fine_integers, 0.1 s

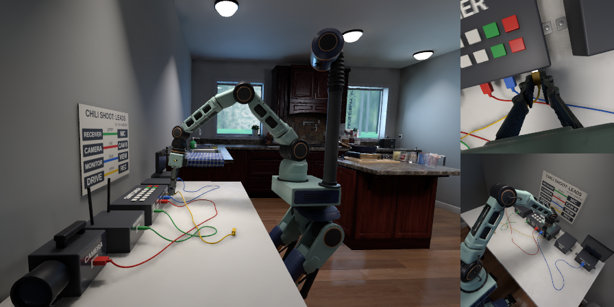R 608 -61 62, 15 4 -99, -6 -100 -5, 16. Base. Camera 474 1039 352, -13 -99 -10, -99 13 2
60841,-6113,6199,-30849,990,-2342,1609,0,0,0

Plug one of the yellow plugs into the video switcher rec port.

61633,-6163,6102,-30853,978,-2390,898,6,0,0
